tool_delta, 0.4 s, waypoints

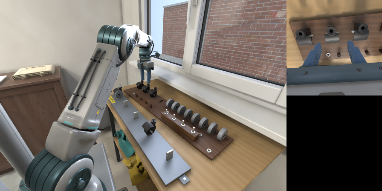R 7 302 782, 0 100 -1, 55 -1 -83, 56. Camera 407, -1 47 88, 100 3 0

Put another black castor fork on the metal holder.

R503494553500500500500
